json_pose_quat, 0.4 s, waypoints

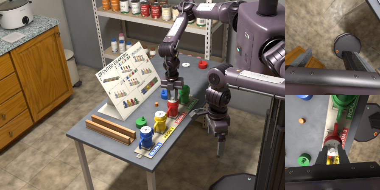R 401 -225 127, 0 0 -100, -92 39 0, 27. L 342 311 299, 0 0 -100, 0 -100 0, 110. Base. Camera 656 1202 1183, -6 -81 -58, -99 12 -8
{"right": {"position": [0.401, -0.225, 0.127], "rotation": [0.001, 0.550, -0.835, 0.002], "gripper": 0.027}, "left": {"position": [0.342, 0.311, 0.299], "rotation": [0.000, 1.000, 0.000, -0.001], "gripper": 0.110}, "base": [0.000, 0.000, 0.000]}

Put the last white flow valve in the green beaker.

{"right": {"position": [0.387, -0.262, 0.154], "rotation": [0.001, 0.486, -0.874, 0.000], "gripper": 0.040}, "left": {"position": [0.342, 0.312, 0.298], "rotation": [0.000, 1.000, 0.000, 0.000]}}
